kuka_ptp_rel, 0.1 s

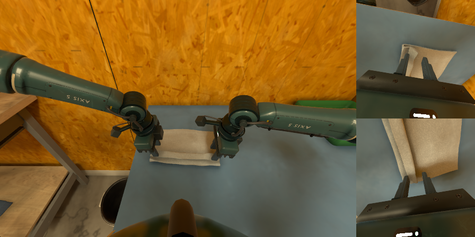R joints 84 44 -91 119 -103 78 -11, 411 -119 840, 15 13 -98, 99 -5 15, 34. L joints 114 30 -126 115 -86 50 -14, 423 87 840, 14 -15 -98, 99 -5 15, 34. Torso joints 310. Base. Camera 114 2 1246, 76 2 -65, 2 -100 0

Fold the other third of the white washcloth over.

R: PTP_REL {A1 0.16, A2 0.24, A3 -0.31, A4 1.64, A5 -1.56, A6 0.35, A7 1.42}
R: GRIP(15.6)
L: PTP_REL {A1 0.57, A2 0.25, A3 -0.40, A4 1.52, A5 -2.05, A6 -0.33, A7 2.05}
L: GRIP(15.6)
